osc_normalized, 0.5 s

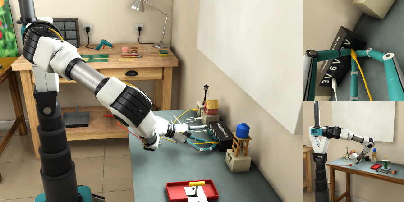R 683 -280 26, 92 -16 -35, -35 6 -94, 5, tips 0 -13 197, 5 7 198, -4 5 198. Camera 106 -1204 703, 27 87 -41, 96 -29 1

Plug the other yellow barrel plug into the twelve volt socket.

[-0.028, 0.006, 0.000, 0.000, 0.000, 0.000, 0.95, 0.000, -0.044, 0.013, 0.059, 0.039, 0.024, -0.062, 0.033, 0.025]
